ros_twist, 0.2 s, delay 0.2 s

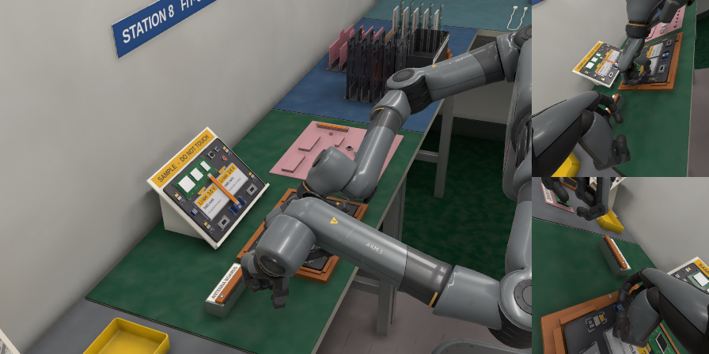R 536 241 16, 1 1 -100, 86 51 2, 4, tips 16 31 107, 25 59 109, 6 45 64, -14 43 57. L 499 427 77, 0 -1 -100, -70 71 -1, 9, tips 17 -28 107, 26 -64 109, 6 -44 74, -13 -40 66. Base. Camera 184 1219 869, 31 -79 -53, -94 -34 -5

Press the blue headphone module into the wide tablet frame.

right_twist: {linear: {x: 0.001, y: -0.001, z: -0.003}, angular: {x: 0.00, y: 0.00, z: 0.00}}
right_gripper: {position: 0.000}
right_thumb: {thumb_x: 0.000, thumb_y: 0.000, thumb_z: 0.000}
right_index: {index_x: 0.000, index_y: 0.000, index_z: 0.000}
right_middle: {middle_x: 0.000, middle_y: 0.000, middle_z: 0.000}
right_ring: {ring_x: 0.000, ring_y: 0.000, ring_z: 0.000}
left_twist: {linear: {x: 0.000, y: 0.000, z: 0.000}, angular: {x: 0.00, y: 0.00, z: 0.00}}
left_gripper: {position: 0.010}
left_thumb: {thumb_x: 0.000, thumb_y: 0.000, thumb_z: 0.000}
left_index: {index_x: 0.000, index_y: 0.000, index_z: 0.000}
left_middle: {middle_x: 0.000, middle_y: 0.000, middle_z: 0.000}
left_ring: {ring_x: 0.000, ring_y: 0.000, ring_z: 0.000}
cmd_vel: {linear: {x: 0.000, y: 0.000}, angular: {z: 0.00}}
